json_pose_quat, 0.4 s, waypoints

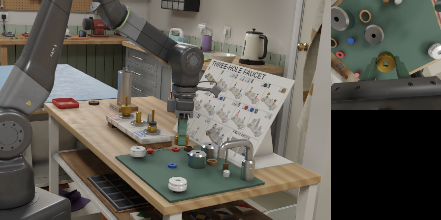R 445 -274 99, 0 -1 -100, -82 -57 1, 38. Base. Camera -631 -896 495, 82 52 -25, 55 -84 6
{"arm": {"position": [0.445, -0.274, 0.099], "rotation": [0.005, 0.886, -0.464, 0.000], "gripper": 0.038}, "base": [0.000, 0.000, 0.000]}

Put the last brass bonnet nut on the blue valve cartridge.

{"arm": {"position": [0.537, -0.147, 0.146], "rotation": [0.001, 0.971, -0.238, -0.001], "gripper": 0.029}}
